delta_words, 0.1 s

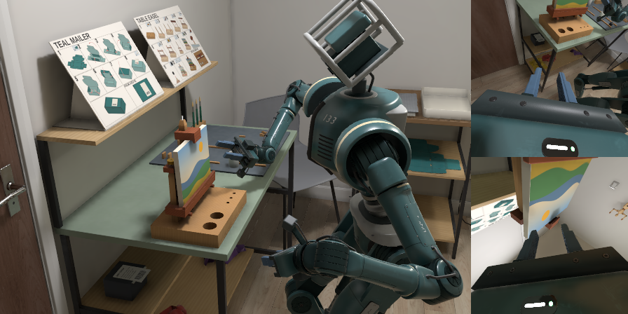R -57 630 1541, -70 -38 -61, 46 42 -79, 46. L 70 668 967, -48 48 73, 83 1 55, 32. Base. Camera 835, -1 39 92, 100 3 0

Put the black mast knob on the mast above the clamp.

R left 1 down 8 away 29 tipaway 6 ccw 5 tipright 5 L right 0 B500500500
